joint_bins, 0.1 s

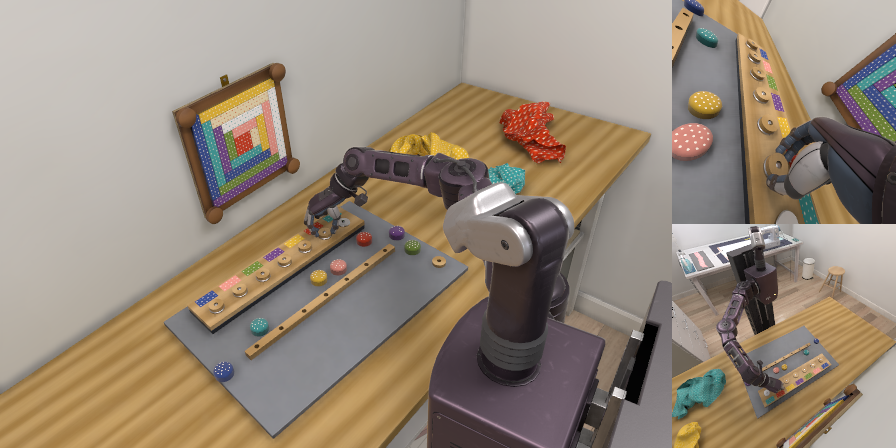R joints 87 55 -99 53 123 -52 -50, 599 -380 52, 1 0 -100, 82 57 1, 25, tips 13 21 104, 20 59 105, 5 58 105, -9 36 47, -18 35 43. Torso joints 595. Base. Camera -37 399 881, 47 -62 -63, -83 -55 -9

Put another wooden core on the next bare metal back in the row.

131 129 127 131 125 128 133 103 128 126 128 128 130 128 128 130 128 128 128 128 128 128 128 128 128 128 128
